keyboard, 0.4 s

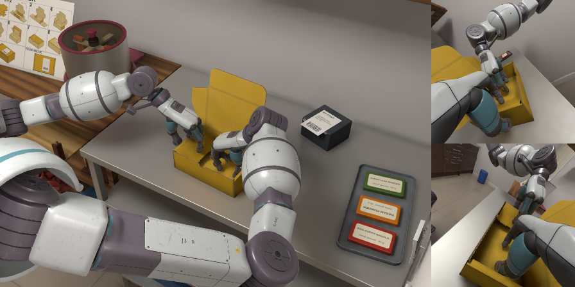R 17 1061 1076, -1 100 1, -81 -1 59, 23, tips 22 28 153, 22 88 155, 9 55 93. L -98 1029 1149, 17 98 -6, -91 18 37, 24, tips 22 -26 153, 23 -87 154, 9 -54 88. Base. Camera 1085, -1 66 75, 100 2 0

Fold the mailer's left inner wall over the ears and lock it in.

R> z3 index 0 1 0 L> a7 f3 w4 k1 l2 x22 thumb 0 -3 0 index 0 3 0 middle 0 0 -1
